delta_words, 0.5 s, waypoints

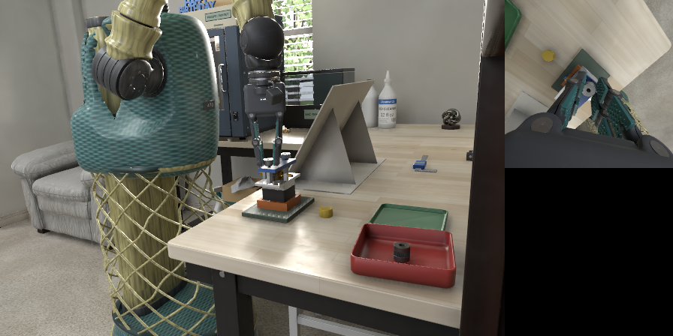R 24 159 781, 0 100 0, -100 0 8, 21. Camera 1054, -1 23 97, 100 6 0

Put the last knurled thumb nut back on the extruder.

R right 1 down 1 away 1 cw 34 close 8
